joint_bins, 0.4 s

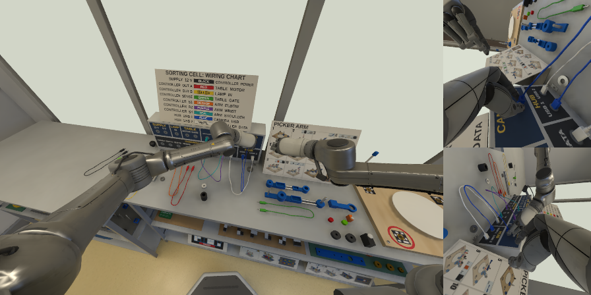R joints 50 86 -81 127 -11 -21 34, 591 -279 1044, 74 -14 -66, 24 97 6, 20, tips 14 26 134, 16 76 135, 7 47 80, -11 43 71. L joints 60 19 -65 86 51 -37 -44, 703 -163 967, 65 -22 -72, 30 95 -2, 2, tips 16 -38 135, 17 -63 136, 7 -49 67, -11 -46 60. Torso joints 797. Base. Camera 136 -6 1500, 72 -2 -69, -3 -100 0

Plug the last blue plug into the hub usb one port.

128 128 128 129 128 127 128 48 128 128 128 128 128 128 128 128 128 128 128 128 125 129 129 135 122 125 133 0 128 128 128 128 128 128 128 128 128 128 128 128 128 128 128 128
